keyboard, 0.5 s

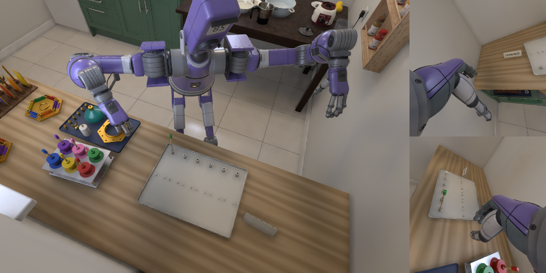R -281 716 515, 0 100 0, 65 0 -76, 27, tips 15 26 124, 23 68 126, 7 68 126, -10 40 66. L 486 591 573, 0 100 0, -15 0 99, 96, tips 15 12 123, 21 -106 124, 4 -106 125, -13 -107 122. Base. Camera 944, 4 83 56, 100 -5 0

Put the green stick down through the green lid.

R> d56 r3 w6 q21
